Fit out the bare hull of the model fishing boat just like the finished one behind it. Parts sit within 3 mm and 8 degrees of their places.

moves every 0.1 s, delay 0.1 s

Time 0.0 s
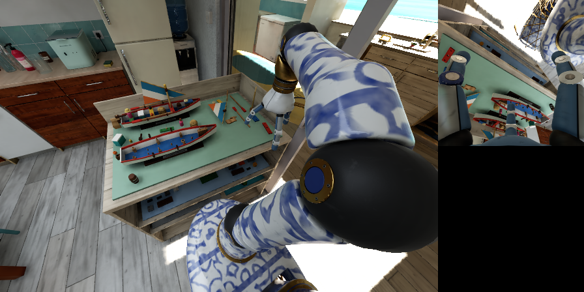C549 R543590345500600500414501449142t500418647i571541647m429541647e532536264 E470549

hold
R500498500
R500492500e500492500
R500484500e500483500
R500478500e500478500
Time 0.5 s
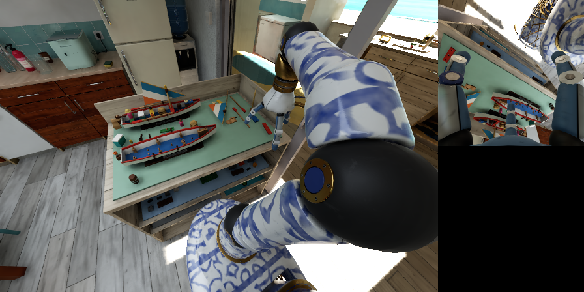C549 R543590345500600500414501449142t500418647i571541647m429541647e532537264 E470549

R500473500e500478501
R500473500e500478501
R500478500e500478500
R500480500e500478500
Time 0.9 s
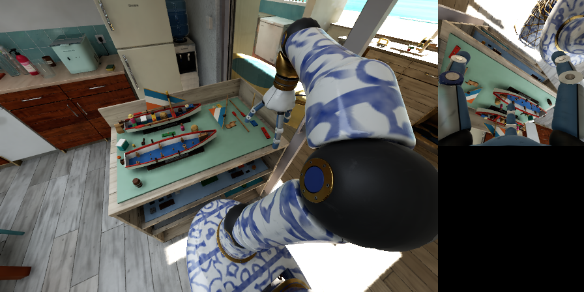C549 R543588345501600500414501449142t500418647i571541647m429541647e532537264 E470549

R500479500e500478500
R500478500e500478500
R500478500e500478500
R500481500e500478500
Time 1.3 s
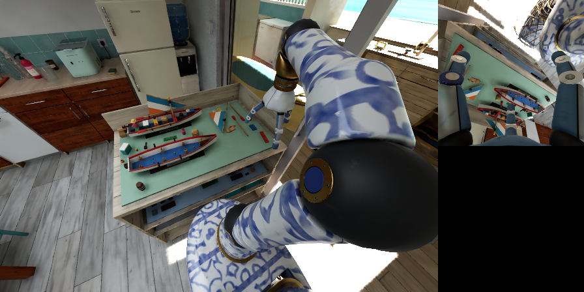C549 R543589345500600500414501449142t500418647i571541647m429541647e532537264 E470549

R500487500e500481500
hold
hold
R500499500
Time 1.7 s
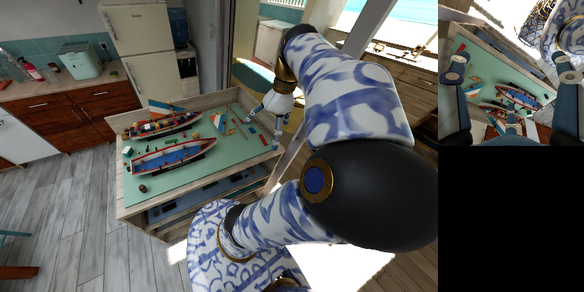C549 R543591345500600500414500449142t500418647i571541647m429541647e532535264 E470549

hold
hold
R499500501
R492500505500499500500
R475501515500496499500
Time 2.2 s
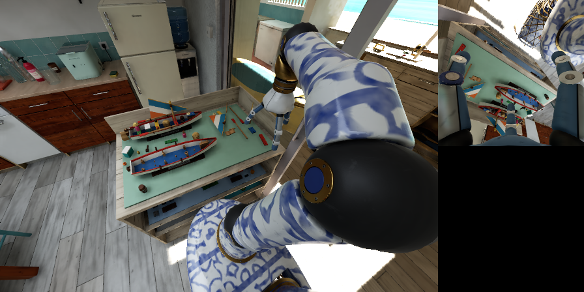C549 R542590345500600500414501449142t500418647i571541647m429541647e532536264 E470549

R450504526501492498500
R421510534501488497500
R392517532501485498500
R365527520500482500500
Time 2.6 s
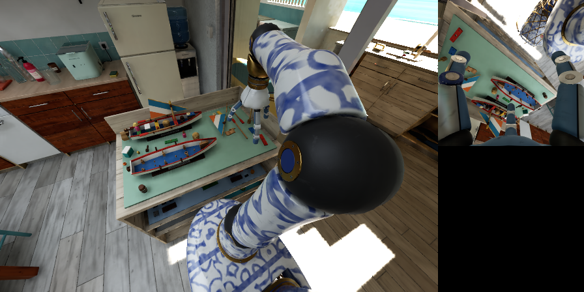C549 R522592355503600501420503440142t500418647i571541647m429541647e526534273 E470549

R344540497498479501500
R331553465496477502500
R332561433496471502500e429515517
R346561411498457501500e425521501
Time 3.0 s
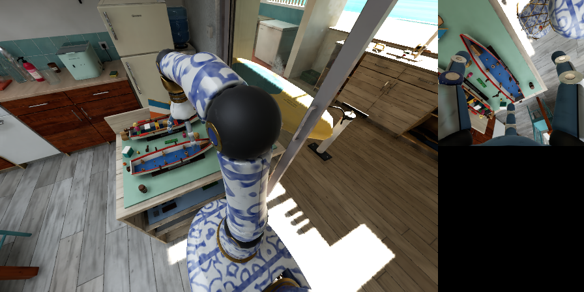C549 R459609353505600499441502419142t500418647i571541647m429541647e503536288 E470549

R365558396502444502500e428526487
R387556384502439503500e436530476
R411554374500442504500e445531468
R436551373498448504500e456530463
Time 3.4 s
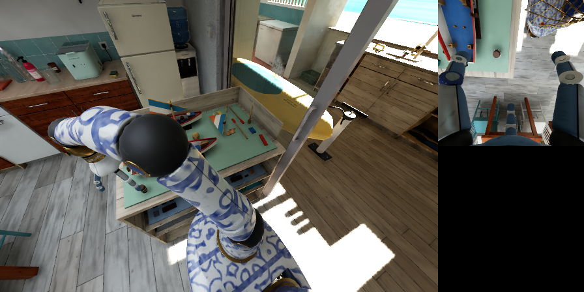C549 R402634311506600502511502401142t500418647i571541647m429541647e472547285 E470549

R458545383497456504500e467527463
R476536403497466504500
R489525431497477503500
R496514460498487502500
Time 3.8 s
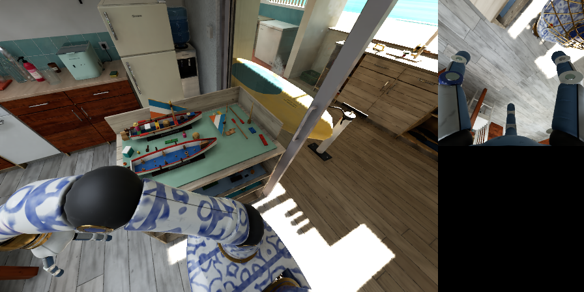C549 R382654263502600502569500427142t500418647i571541647m429541647e456560270 E470549

R499505485
R500501497499499501500
hold
hold
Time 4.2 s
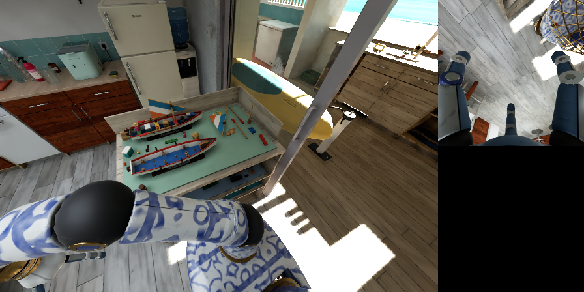C549 R381658252500600500577500436142t500418647i571541647m429541647e454562266 E470549

B501499500
R500499501 B505495499
B512488497
B521479495
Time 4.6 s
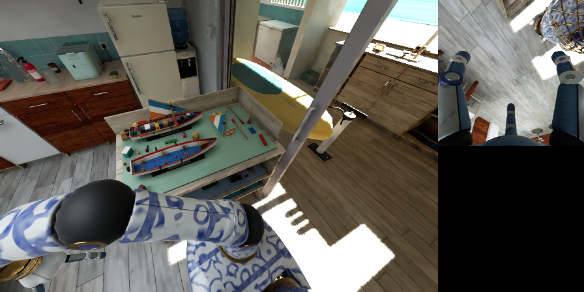C549 R381658252500600500577500436142t500418647i571541647m429541647e455562267 E470549

B529471493
B535465491
B539461490
B542457490
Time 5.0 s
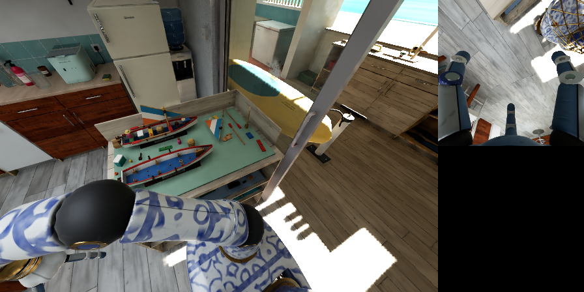C549 R381658252500600500576500436142t500418647i571541647m429541647e455562267 E470549

B544455490
B544456489
B542458490
B539461491
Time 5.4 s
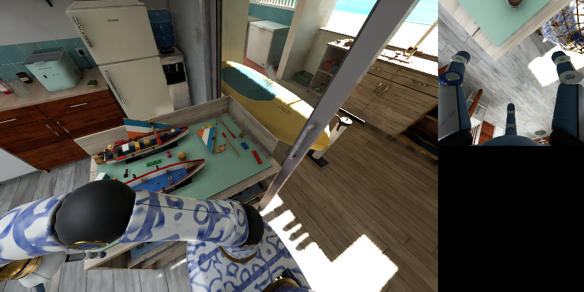C549 R381657252500600500576500436142t500418647i571541647m429541647e454562266 E470549

B534466492
B527473493
B520480495
B512488497
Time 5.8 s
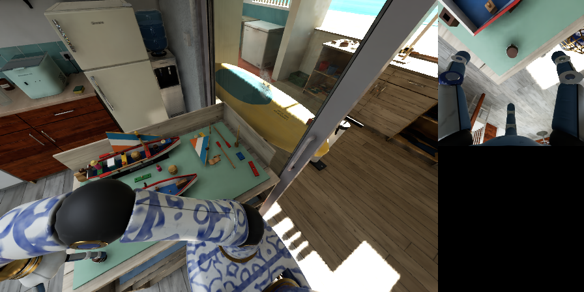C549 R381658252500600500576500436142t500418647i571541647m429541647e454562266 E470549

hold
hold
hold
hold
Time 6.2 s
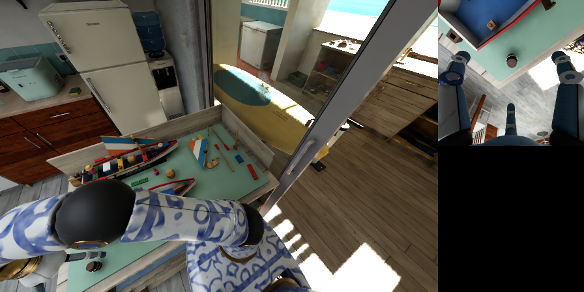C549 R381658252500600500577500436142t500418647i571541647m429541647e455562267 E470549

hold
hold
E501500
E514504
E542511
